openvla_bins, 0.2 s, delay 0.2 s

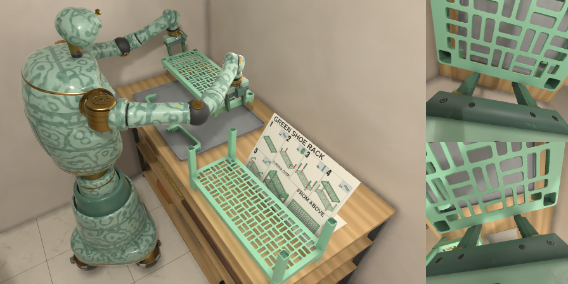R 101 -161 1413, 10 71 70, 84 -44 32, 70. L -193 -478 1756, 8 69 72, -84 44 -32, 70. Base. Camera 1825, -1 -73 -68

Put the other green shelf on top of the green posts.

127 111 108 128 127 126 163 126 112 109 128 128 128 162 128 128 128
